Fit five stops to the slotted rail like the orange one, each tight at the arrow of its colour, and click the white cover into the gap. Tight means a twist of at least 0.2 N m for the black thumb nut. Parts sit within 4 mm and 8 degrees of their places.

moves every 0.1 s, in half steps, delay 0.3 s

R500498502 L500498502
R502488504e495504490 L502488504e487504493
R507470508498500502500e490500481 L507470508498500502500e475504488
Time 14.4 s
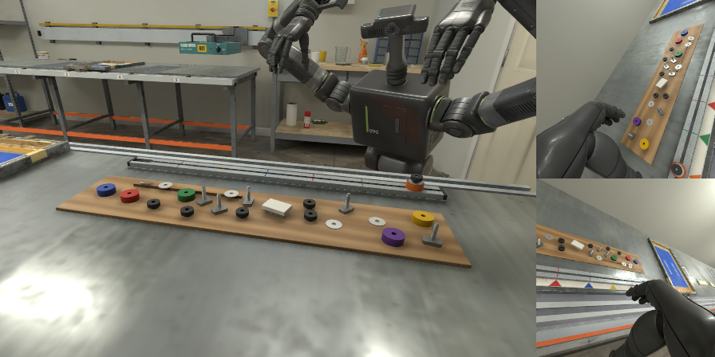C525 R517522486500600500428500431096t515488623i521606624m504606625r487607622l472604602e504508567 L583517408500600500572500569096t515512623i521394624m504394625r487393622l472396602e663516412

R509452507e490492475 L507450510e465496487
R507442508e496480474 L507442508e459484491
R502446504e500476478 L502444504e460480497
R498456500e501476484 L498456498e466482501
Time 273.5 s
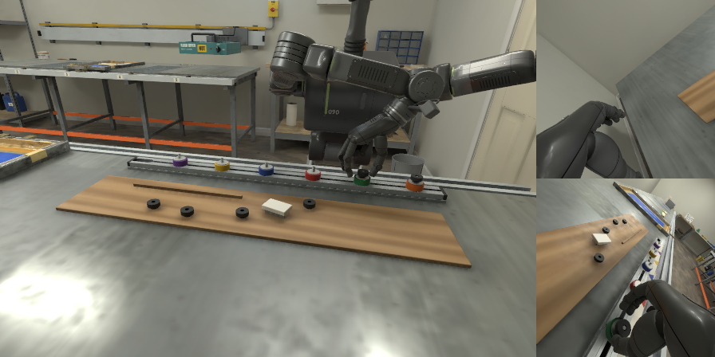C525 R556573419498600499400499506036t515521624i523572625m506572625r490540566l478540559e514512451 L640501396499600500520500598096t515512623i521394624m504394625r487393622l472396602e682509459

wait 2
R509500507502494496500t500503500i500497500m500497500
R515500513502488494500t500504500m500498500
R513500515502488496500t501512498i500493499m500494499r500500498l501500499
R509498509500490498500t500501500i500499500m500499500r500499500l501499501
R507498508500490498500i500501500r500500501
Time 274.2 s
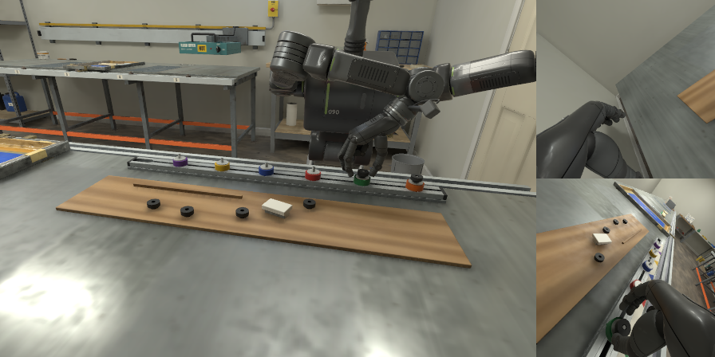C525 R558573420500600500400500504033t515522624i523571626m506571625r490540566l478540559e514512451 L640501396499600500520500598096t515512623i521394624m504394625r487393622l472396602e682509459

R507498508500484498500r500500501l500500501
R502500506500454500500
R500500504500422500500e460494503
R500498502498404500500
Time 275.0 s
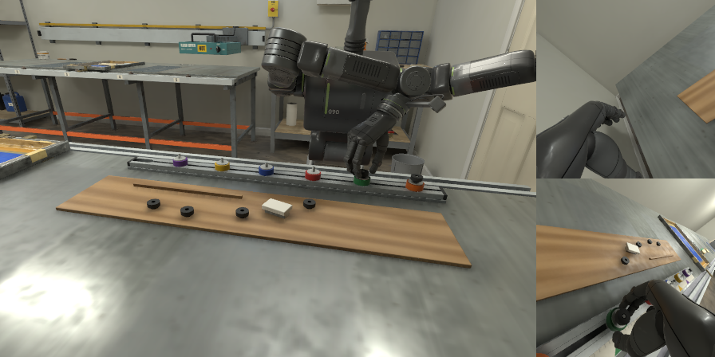C525 R560574422501600501417501445032t515524624i524572626m506570625r490540566l479539560e503509453 L640501396499600500520500598096t515512623i521394624m504394625r487393622l472396602e682509459

R502498504498404498500m501498500
R500496504498438498500i500499500
Ri500502500m501497499
R498498502500496500500m500496499
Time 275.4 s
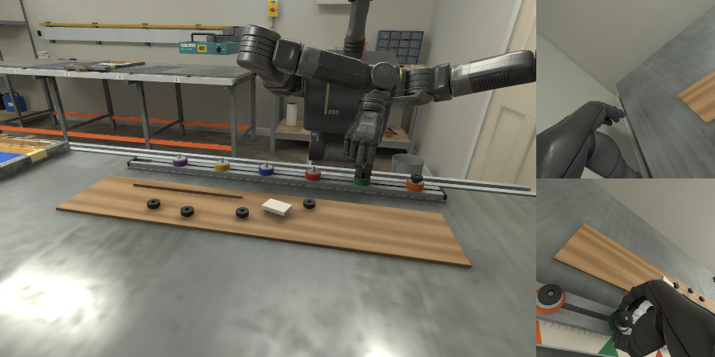C525 R560574422501600501473501404031t515524624i524568625m506572626r490540566l479539560e487510456 L640502396499600500520500598096t515512623i521394624m504394625r487393622l472396602e682510459

Rm500496499
Rm500496499
R498498502500502500500t500504500i500496500m500498499
R498498502500506500500m500499499
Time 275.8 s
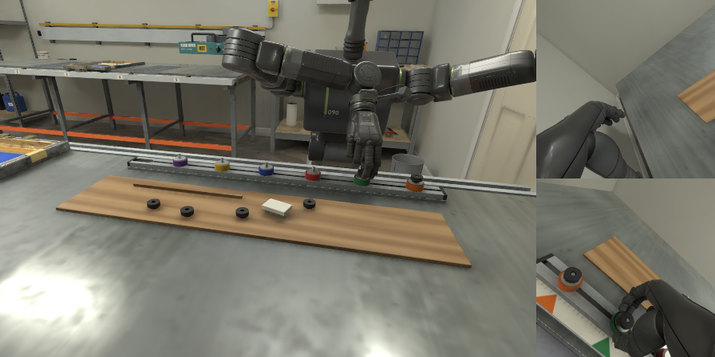C525 R560574422501600500492501400031t515524624i524569625m507571626r490540566l479539560e484510457 L640501396499600500520500598096t515512623i521394624m504394625r487393622l472396602e682510459

R500498502500510500500t500504500i500496500
R500498502500510500500t500504500i500496500
R498498502500512500500i500496500m500499500
R498496502500516500500t500503500i500496500
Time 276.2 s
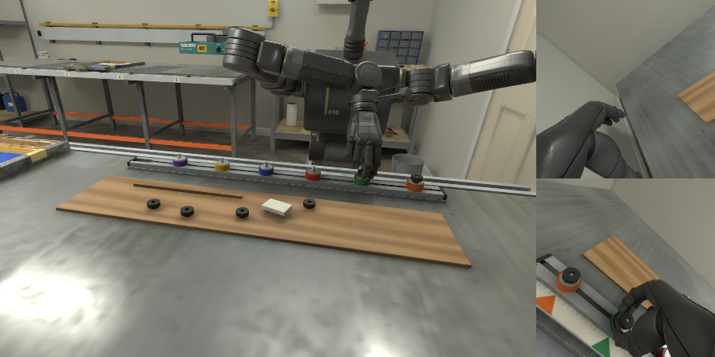C525 R560574422501600501488501401026t515528624i524566625m507571625r490540566l479539560e485510457 L640501396499600500520500598096t515512623i521394624m504394625r487393622l472396602e682510459

R498496502500528500500t500503500i499500500
R498498502500546500500t500503500i500501500
R498498502500560500500t500503500m499499500
R498498504500564500500t500503500
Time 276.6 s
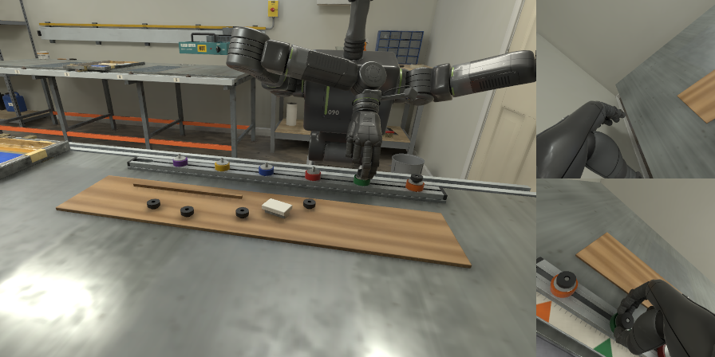C525 R560574422501600501476501403021t515531624i524563626m507572626r490540566l479539560e488510456 L640501396500600500520500598096t515512623i521394624m504394625r487393622l472396602e682510459

R498498504502564500500t500503500
R498498504502564500500t500503500e558496492
R496498504502564502500t500503500i499499500
R494498504502564502500t500503500
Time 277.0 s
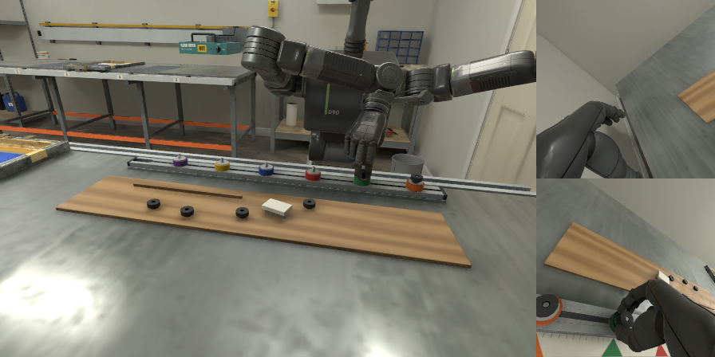C525 R560573421502600500438502422019t515535624i525565626m506573626r490540566l479539560e498510453 L640502396499600500520500598096t515512623i521394624m504394625r487393622l472396602e682510459

R492500507502552502500t500503500m500497499
R493500509502528502500t500503500
Rt500503499i498497499m500495498
Rt501513495i497491498m500489497r500500498l500500498
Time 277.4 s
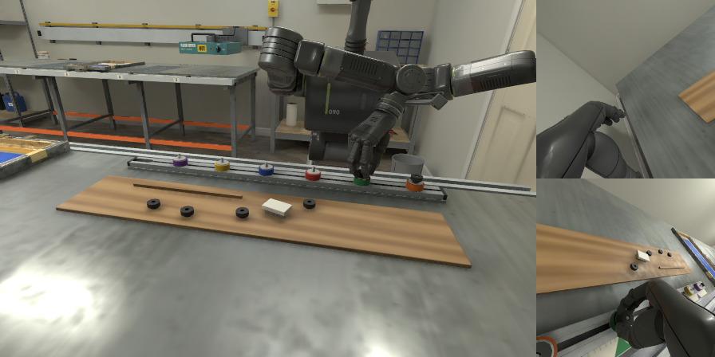C525 R561573420502600500411502454016t515538624i525563626m506575626r490540566l479539560e507510452 L641502396499600500519500598096t515512623i521394624m504394625r487393622l472396602e682509459

Rt502524489i496483494m499486495r500500497
Rt502528487i496481494m499486496r500500497l501500497
R498498502500500500500t502527487r500500497
Rm500487496r500500497l501501497
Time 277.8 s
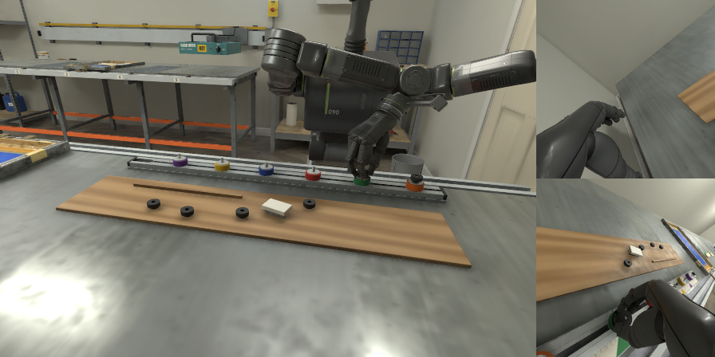C525 R560573421502600500410501457016t516537624i525565626m506573626r490540564l479539558e508510452 L640501396500600500520500598096t515512623i521394624m504394625r487393622l472396602e682509459

Rr500500497
Rt502526488r500500497l500500498
R498498502500500500500r500500497l500500498
hold
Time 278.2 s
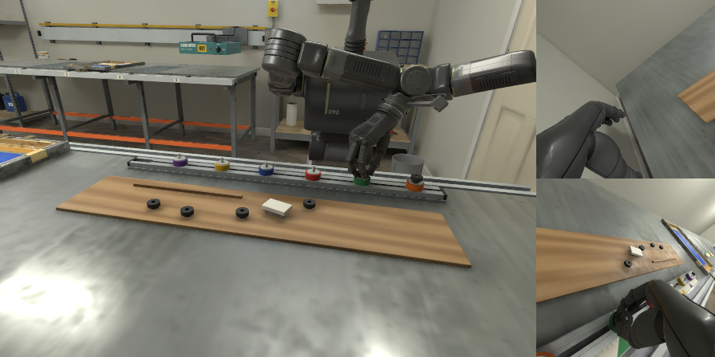C525 R560573421501600500410501457015t516538624i525564626m506572626r490540561l479540555e508510452 L640501396499600500520500598096t515512623i521394624m504394625r487393622l472396602e682509459

Rr500501498l500501498
hold
R498498502500500500500
Rt501526488r499501499l500501499
hold
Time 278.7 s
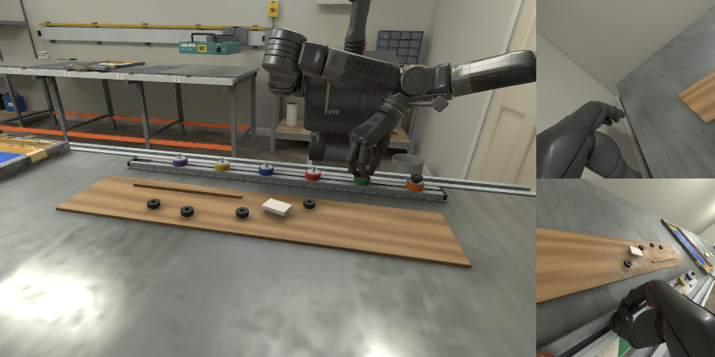C525 R560573420501600499409501458015t516538624i525563626m506572626r490541558l479541552e509510452 L640501396499600500520500598096t515512623i521394624m504394625r487393622l472396602e682509459

hold
R497498508502494498500t501521491i497487496m500489497r500501499
R495498512502490498500t500508497i499495499m500496499
R495498512502488500500t500499500i500500499m500501500r500499500
R497500510502488500500t500499500i500500499r500499501
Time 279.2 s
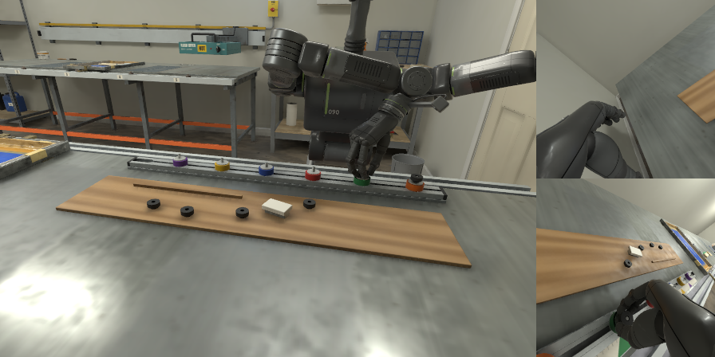C525 R560573420501600499410501457015t515538624i525564626m506573626r490542557l478542551e508510452 L640502396499600500520500598096t515512623i521394624m504394625r487393622l472396602e682509459

R499500508502490500500t499499500i499500500m500502500
R498498506502484500500t499498500i499501500m500502500
R498498504500458500500t499494500i499503500m500505500r500500501l500499501e479472512
R498500504500430498500t500489500i498503499r500500503l501498503
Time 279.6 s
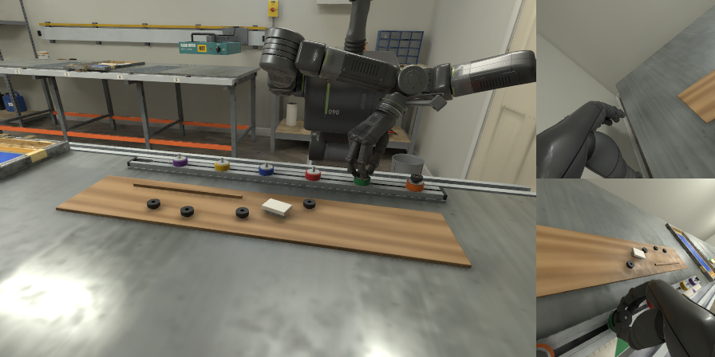C525 R560574421501600500413501451020t516536624i526567626m506574626r490541557l478542551e507510452 L640501396499600500520500598096t515512623i521394624m504394625r487393622l472396602e682509459

R496498504500414498500i498502499m500501500r500499504l500499502
R496498502498410498500t500494500i498500499m500498500l501499505
R498496502498410498500m500496499r500500505l500499504
R500498502498416500500i500499500m500496499r500500504l500500503
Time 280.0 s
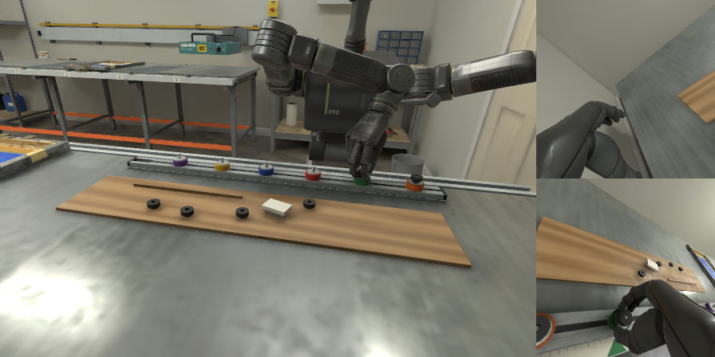C525 R560574422501600501440502420033t515527624i524571626m506579626r490541560l479540554e498506455 L640501396499600500520500598096t515512623i521394624m504394625r487393622l472396602e682509459

R500496502498446500500t500499500m500495500r500501503l500500502
Rm500495500r500500502l500500502
Ri500499500m500496500
hold
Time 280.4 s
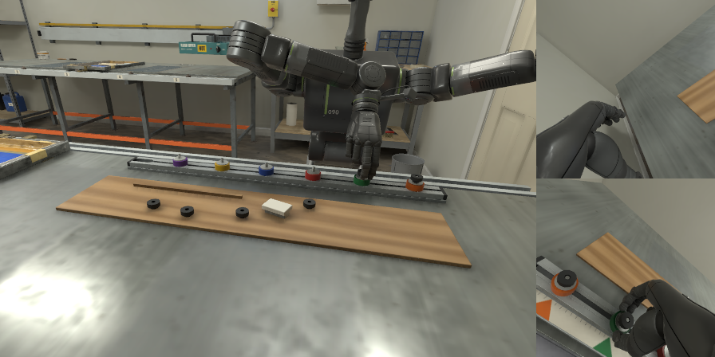C525 R560574422501600501490501400032t515525624i523570625m506574625r490540564l478540558e485507458 L640501396500600500520500598096t515512623i521394624m504394625r487393622l472396602e682510459

Rm500498500
R498498502500502498500t500504500i500495500m501500500
R498498504500506500500m501500500l501500500
R498498504500508500500t500504500i500495500m500501500
R500498502500510500500t500504500i500495500
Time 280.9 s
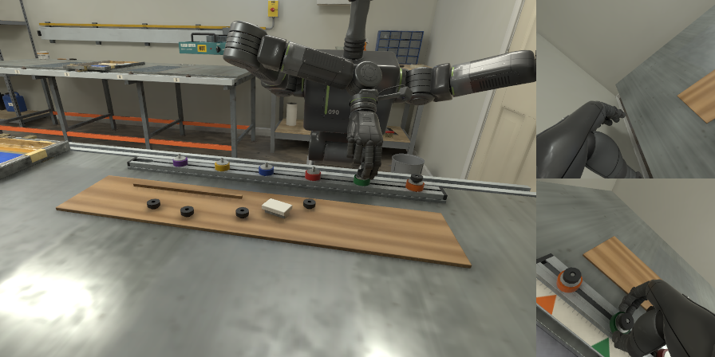C525 R560573422501600500492500400031t515524624i523569625m506571625r490540566l478539559e484507458 L640502396499600500520500598096t515512623i521394624m504394625r487393622l472396602e682510459

R500498502500512500500t500504500i500495500m499499500
R498498502500516500500t500504500i500500499
R498498502500528500500t500504500i500501500
R498498502500546500500t499504500
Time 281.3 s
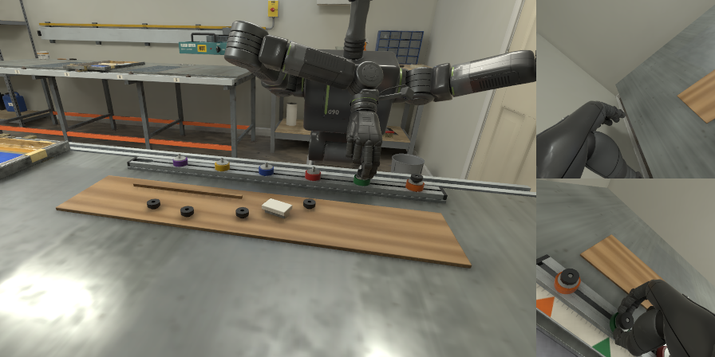C525 R560574422501600500486501401023t515529624i524564626m506572626r490540566l479539559e486507457 L640501396499600500520500598096t515512623i521394624m504394625r487393622l472396602e682510459

R498498502500558500500t499504500
R498498502502564500500t500504500
R498498502502564500500t500500499i500497499
R498498504502564502500t501510497i499492498m500492498r500500499l500500499
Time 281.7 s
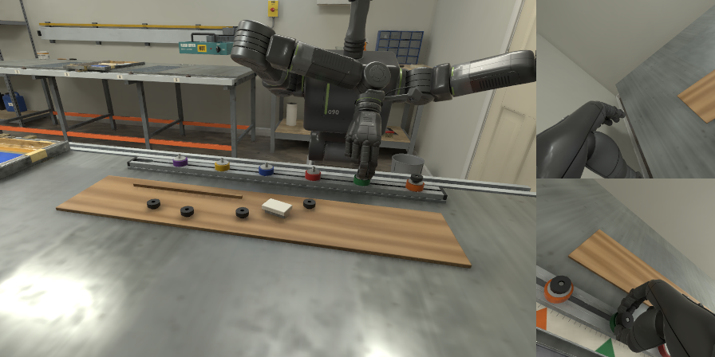C525 R560574422502600500462501407019t515534624i524565626m506573626r490540566l479539559e494506455 L640501396500600500520500598096t515512623i521394624m504394625r487393622l472396602e682510459

R496498504500564502500t502519492i498488496m500487496r500500497l500500497e547526484
R496498506502564502500t503525489i497485495m500484494e543538483
R495498508502550500500m499483494r500500497
R493498511502528502500t505522490r500500497l501501498
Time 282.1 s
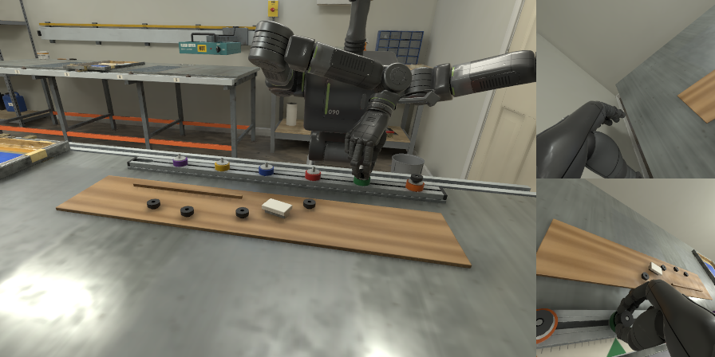C525 R561573421502600500425502433015t515538623i525563625m506573626r490540565l479539559e504509453 L640502396499600500520500598096t515512623i521394624m504394625r487393622l472396602e682509459

Ri497490496m498481493l501501498
R496496504500498500500t507522490i497491497r500500497l501501498
R496496504500496498500t506522490i496490496m498483494r500500497l500500498
hold
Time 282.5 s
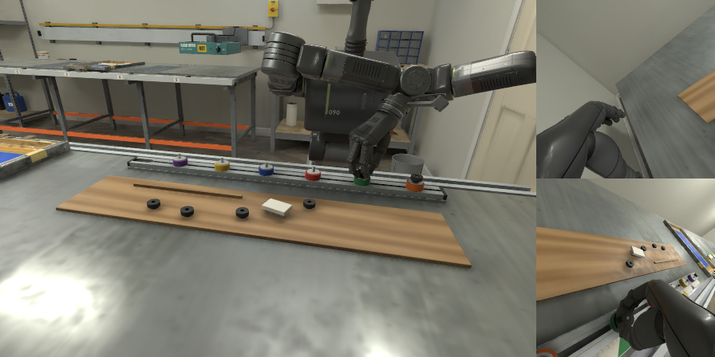C525 R561574420501600500410501457012t512539623i525559625m507574626r490540561l479540555e508512451 L640502396499600500520500598096t515512623i521394624m504394625r487393622l472396602e682509459

Rm499483494r500501498l500500498
hold
R498498502500500500500
Rr499501499l500501499
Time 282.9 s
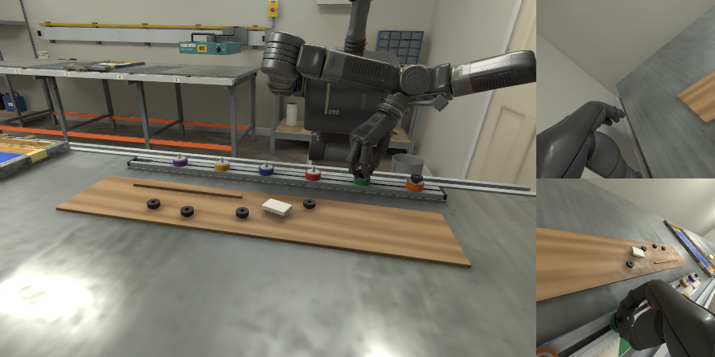C525 R561574420502600499411502455012t512539623i524559624m506574626r490540558l479540553e507512451 L640501396499600500520500598096t515512623i521394624m504394625r487393622l472396602e682509459

hold
hold
R498498502r500501499
hold
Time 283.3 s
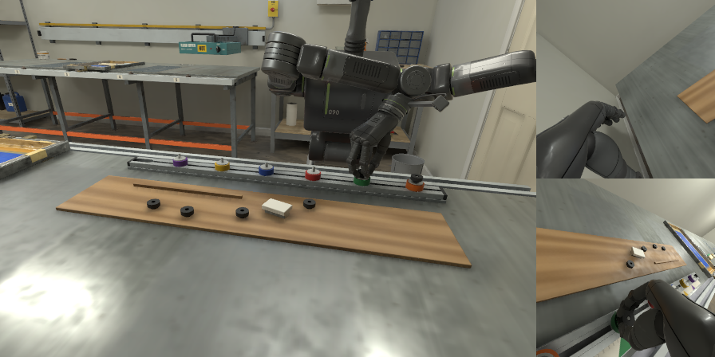C525 R561574420502600499411501455012t511539623i524558624m506574626r490542557l478541552e508512451 L640501396500600500520500598096t515512623i521394624m504394625r487393622l472396602e682509459

hold
hold
R498498502500500500500
hold
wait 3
